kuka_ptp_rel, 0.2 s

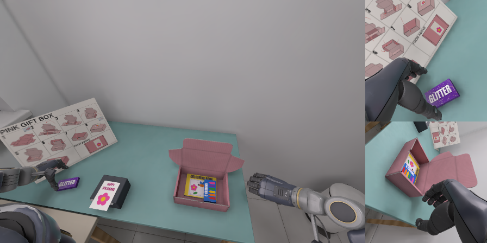R joints 103 52 -103 115 84 -56 -84, 402 -235 883, 50 0 -87, 15 98 9, 40, tips 15 20 125, 21 74 125, 4 74 125, -12 75 122, -28 77 109. L joints 89 96 -147 72 14 10 98, 349 635 807, 2 0 -100, -93 -37 -2, 90, tips 15 7 125, 20 -96 127, 4 -101 125, -12 -101 121, -28 -97 106. Torso joints 578. Base. Camera 115 16 1447, 74 13 -66, 17 -99 0

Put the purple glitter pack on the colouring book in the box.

R: PTP_REL {A1 -0.03, A2 -0.01, A3 0.02, A4 -0.09, A5 0.05, A6 0.00, A7 -0.07}
R: GRIP(40.0)
L: PTP_REL {A1 -0.09, A2 -1.32, A3 0.19, A4 -0.89, A5 -0.20, A6 -0.27, A7 -0.51}
L: GRIP(90.2)
